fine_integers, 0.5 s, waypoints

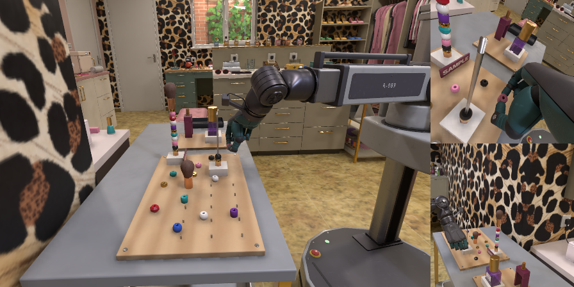R 627 -41 44, 26 2 -97, -6 -100 -3, 0, tips 18 35 104, 19 60 104, 7 32 75, -8 28 68, -17 30 59. Base. Camera 808 599 316, -20 -91 -35, -98 22 -2
62717,-4148,4415,-30867,962,-4086,0,1813,3473,10410,1891,5968,10429,712,3212,7485,-789,2812,6790,-1661,3027,5855,0,0,0

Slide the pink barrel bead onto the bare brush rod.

64335,-1123,14878,-30805,-31,-4071,37,1801,3858,10118,1996,5349,10112,712,3212,7085,-780,2859,6413,-1661,3127,5655,-3,0,0
